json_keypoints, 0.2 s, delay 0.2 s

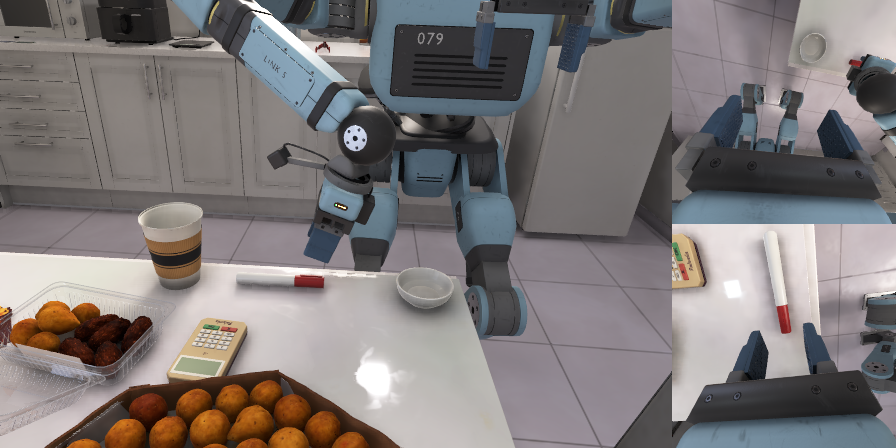R 599 -262 80, 0 -34 -94, -100 0 0, 46. L 590 -16 345, 0 0 -100, 0 -100 0, 94. Camera 1190 -218 411, -89 -3 -45, -5 100 3
{"right": {"points": [598.7, -220.9, 192.6, 631.5, -261.5, 79.7, 565.8, -261.8, 79.8]}, "left": {"points": [589.7, -16.2, 464.6, 589.8, -73.1, 344.5, 589.7, 40.9, 344.6]}}

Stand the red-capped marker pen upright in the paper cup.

{"right": {"points": [598.9, -222.4, 178.3, 631.9, -262.9, 65.4, 566.2, -263.3, 65.5]}, "left": {"points": [589.7, -16.2, 464.6, 589.7, -73.1, 344.6, 589.6, 40.9, 344.6]}}
